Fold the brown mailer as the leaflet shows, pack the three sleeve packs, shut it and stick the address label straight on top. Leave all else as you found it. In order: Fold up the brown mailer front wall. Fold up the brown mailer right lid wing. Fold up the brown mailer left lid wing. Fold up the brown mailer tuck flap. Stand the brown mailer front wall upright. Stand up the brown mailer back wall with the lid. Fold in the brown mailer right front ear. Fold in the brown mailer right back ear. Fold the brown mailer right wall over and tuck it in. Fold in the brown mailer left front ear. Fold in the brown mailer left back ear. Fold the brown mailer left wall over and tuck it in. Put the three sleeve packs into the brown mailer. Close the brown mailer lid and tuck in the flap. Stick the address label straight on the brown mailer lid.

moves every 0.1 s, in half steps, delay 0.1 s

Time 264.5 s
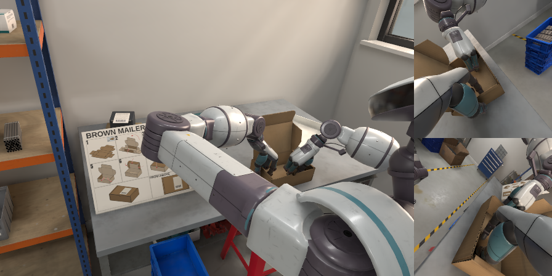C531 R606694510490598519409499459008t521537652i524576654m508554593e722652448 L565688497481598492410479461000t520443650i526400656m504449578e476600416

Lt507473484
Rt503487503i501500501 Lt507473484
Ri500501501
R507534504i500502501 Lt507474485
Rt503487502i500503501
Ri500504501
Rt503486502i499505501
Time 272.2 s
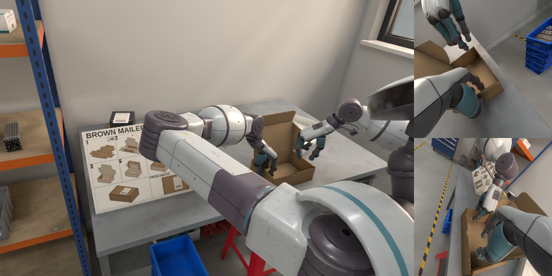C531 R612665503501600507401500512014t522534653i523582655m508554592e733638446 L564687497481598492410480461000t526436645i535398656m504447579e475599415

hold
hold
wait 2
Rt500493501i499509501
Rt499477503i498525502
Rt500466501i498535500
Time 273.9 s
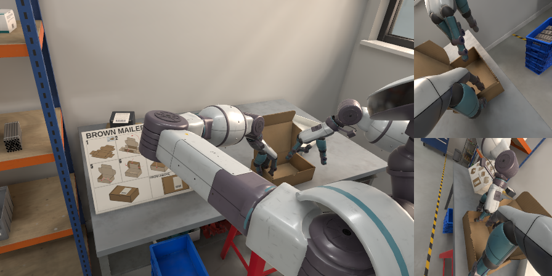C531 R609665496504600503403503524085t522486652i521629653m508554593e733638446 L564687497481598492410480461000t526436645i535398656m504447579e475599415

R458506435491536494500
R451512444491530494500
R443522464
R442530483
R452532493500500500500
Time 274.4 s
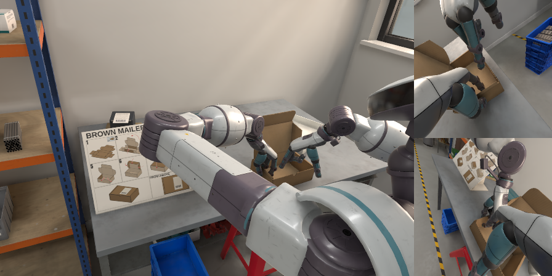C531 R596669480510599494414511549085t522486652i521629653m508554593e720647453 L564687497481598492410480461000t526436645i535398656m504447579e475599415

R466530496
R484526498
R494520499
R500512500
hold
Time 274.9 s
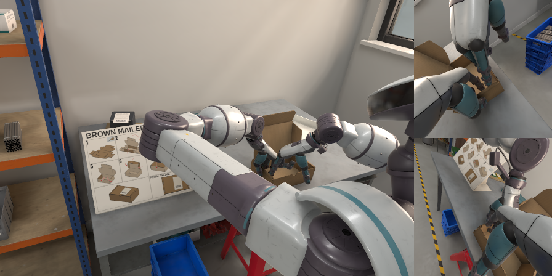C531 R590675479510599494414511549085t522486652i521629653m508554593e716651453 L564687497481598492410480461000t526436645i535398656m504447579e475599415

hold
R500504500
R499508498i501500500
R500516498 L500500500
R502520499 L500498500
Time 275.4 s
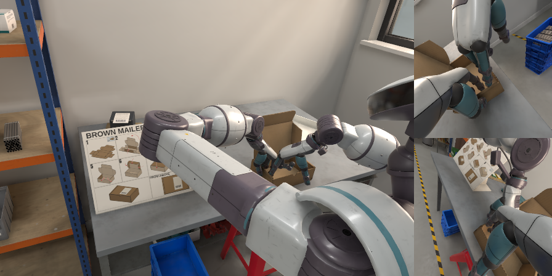C531 R590675479509599495414510549085t522486652i521629653m508554593e717651453 L564687497481598492410480461000t526436645i535398656m504447579e475599415

R502520499e502498500 L500496500
L500492500
L502492500498500500500
Ri502501500
Ri502501500
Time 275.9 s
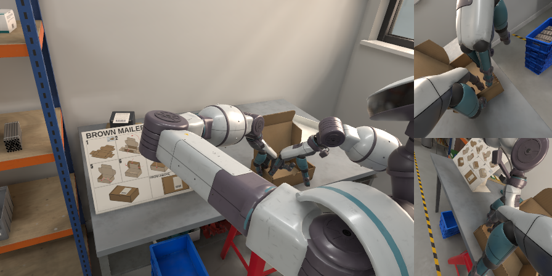C531 R590676479506600497413507549085t522486652i521629653m508554593e719650452 L564687497481598491411479460000t526435645i535398656m504447580e475599415

hold
hold
R500508500i503501500 L501496502
R498500501 L502500500
R496492501
R496488499
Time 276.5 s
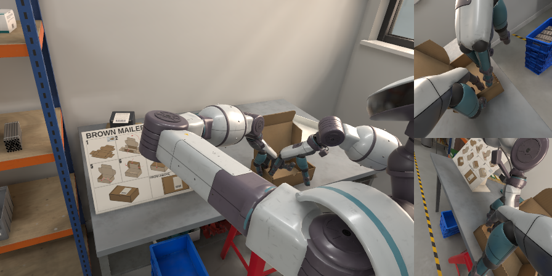C531 R590675479508600495414509549085t522486652i523628653m508554593e718650453 L564687497481598492411479460000t526435645i535398656m504447579e475599415

R496494499
R496506499i500502499
R500516498i498502499
R504520499 L500500502
R506522499
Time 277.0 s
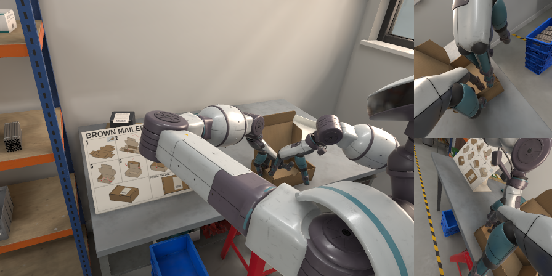C531 R589675479509600495413510549084t522486652i522628653m508554593e716650454 L564687497481598492410479461000t526435645i535398656m504447580e475599415

R506528499i499503499
R506532499
R508536502
R505536503
Ri501498501
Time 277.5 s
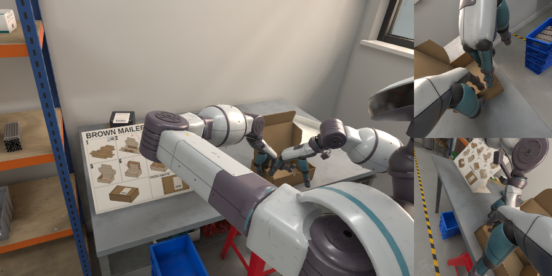C531 R590677478504600498413505549087t522486652i521633651m508554593e720651451 L564687496481598492411479460000t526435645i535399656m504447580e475599415

hold
Ri502496501
Ri502496502
hold
Ri502494502
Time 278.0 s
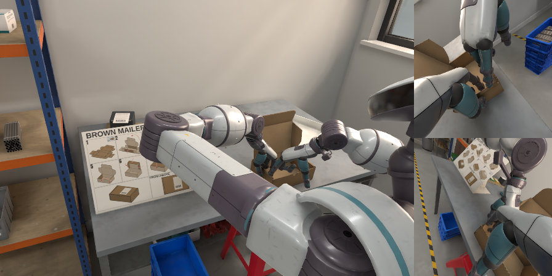C531 R590677478503600499413503549087t522486652i521633651m508554593e721651450 L564687496481598491411479460000t526435645i535400656m504447580e475599415

Ri502494502
Ri502493503
L503500503t496513507i488504499m504499512
Ri502492503 L505502505t497503503i488515498m505499509
L506504508498498500500t499493497i492525495m504498504
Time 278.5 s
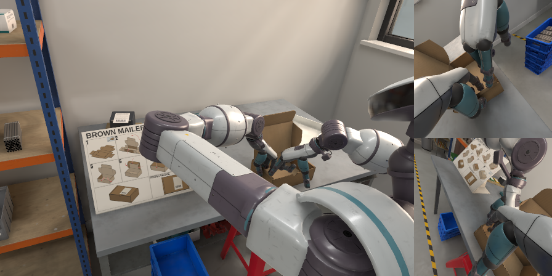C531 R590677479503600499413503549087t522486652i521632652m508554593e721651450 L564686496481598491410479461000t525438647i529402656m506447585e475599415

Ri501491503 L504508509t501487493m501500496
L504508509500498500500t502478492i502523494m500500496
Ri502491503 L506506510500498500500t501478492m500500496
L508508510500498500500i501518495m500500496
Ri503491503 L510508511500498500500t501480491i502515496
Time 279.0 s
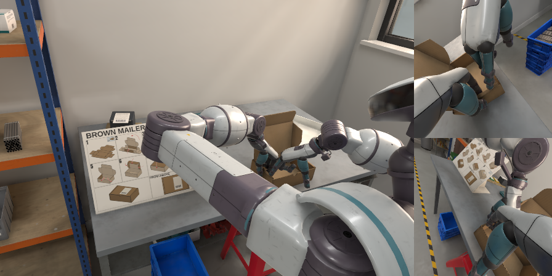C531 R590677479504600499413504549086t522486652i520631652m508554593e721651450 L565687497481598491411479459000t523440650i524415654m509446583e476599416

Ri504491503 L510510511500498500500t500484493i501508498m500499497
L512512511t499489496i500499500
L512514511500498500500t499493498i499495501m500499498
Ri505491503 L512514511t499494498i499492501m500499499
L508514510t500497499i499494501
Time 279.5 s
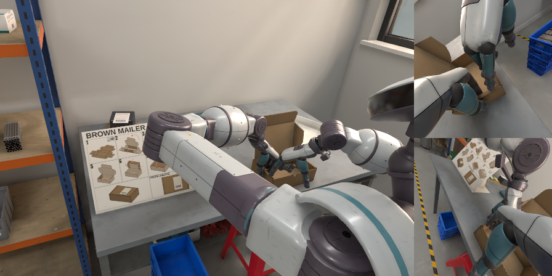C531 R590678479504600499413504550085t522486652i520629652m508554593e721651450 L567688498481598491412479457000t522443652i523412654m509444578e477600418

L503514505t500512502i500501502m500501513
Ri505491503 L501514504t501518500i501512501
Lt500522499m500501514
Ri504487504 L496514501t500513499m499499511
Ri503485504 Lt499503500m499499511e503498503
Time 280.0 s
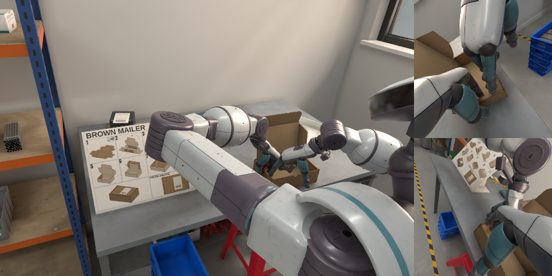C531 R590678479504600498413504550086t522486652i522632652m508554593e721651450 L568688499481598492412480457009t522463652i524421655m509447587e478600418

Ri503483505 L496516501t500497501m499498511
Ri503482505 Li500502500m500497512
Ri503481505 Li500503499m500496512
Lt500499500i500502499m500497506
Lt500496500m499498503
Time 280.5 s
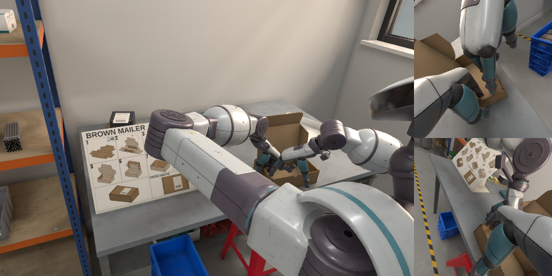C531 R590678479504600498414504550085t522486652i521630652m508554593e720651450 L568687499482598492412480457007t522462653i523421655m509448592e478599418

Lt500495500i500501500m499498501
hold
Lt500496500i499500500
Lt500496500i500500499m500499504
Lt499496500
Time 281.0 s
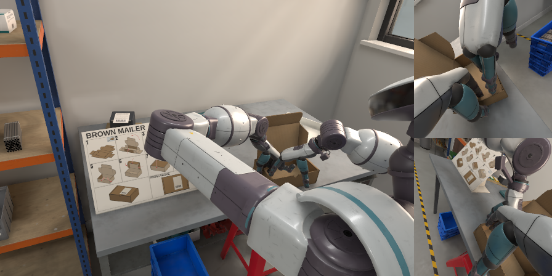C531 R590678479504600498413504550085t522486652i522630652m508554593e720651450 L568688499482598492412480457003t522456653i523421655m508447589e478599418

Lt499496500
Lt500496500i500499500
Lt500496500i500498501
Lt500499499i499500500
Lt501491497i501510498m500499502
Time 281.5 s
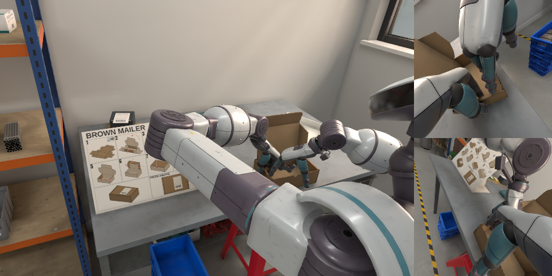C531 R590678479504600498413504550085t522486652i522630652m508554593e720651450 L568688499481598492412480457000t522451653i523419655m509446588e478599418

Lt502481492i503521493m500499499
Lt503472487i505529489m500500497
Li505527490m500500497
Lm500500496
R505526497 Lt503474488
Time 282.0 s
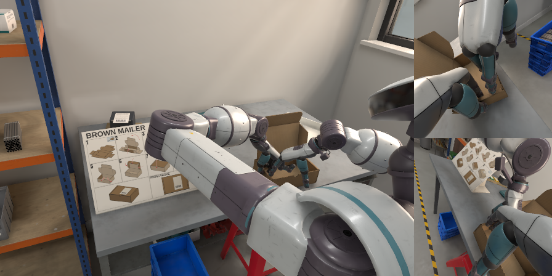C531 R590678479504600498413504550085t522486652i522630653m508554593e720651450 L568688499482598492412480457000t522448652i524424654m509446585e478599418

Lm500500496
Lt503475489m500500497
hold
Lm500499498
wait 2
R501518496
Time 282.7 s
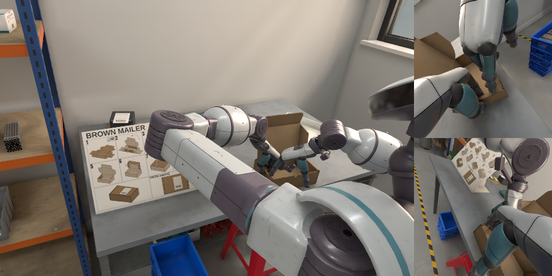C531 R590678479504600498414504550085t522486652i522629653m508554593e721651450 L568688499482598492412480457000t522447652i525423654m509444579e478600418

R499510498
R497502497
R497496497
R499492498
R496490499496498493500
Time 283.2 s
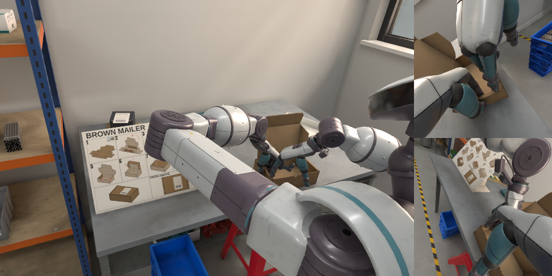C531 R590676479507600496414507550081t522486652i524621655m508554593e718651452 L568688499482598492412480457000t523447652i525423654m509444579e478599418

R496492501i500497501
Ri498511498
Ri497515496
Ri497514496
hold
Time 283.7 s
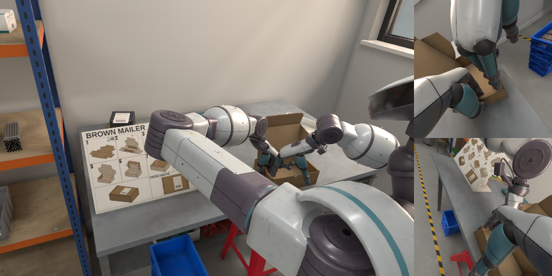C531 R589674478510599495413511549083t522486652i523624654m508554593e716650454 L568688499482598492412480457000t523447652i525423654m509444579e478599418

hold
Ri500501500
hold
hold
R499502504
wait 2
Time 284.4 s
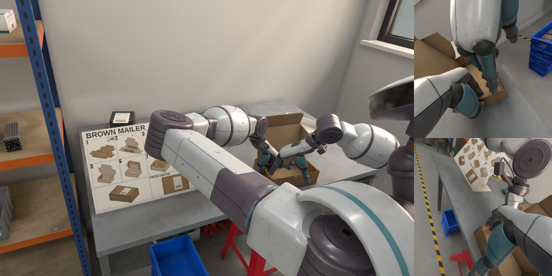C531 R589674479510599495413511549085t522486652i522629653m508554593e716650454 L568688499482598492412480457000t523447652i525423654m509444579e478599418

R498502500
R496500501 L492514498498500501500
R481492502500494500500 L478514497498496501500t504475489
R465482502500490500500 L460512495498494501500
R452476501500486500500 L448512494498492501500
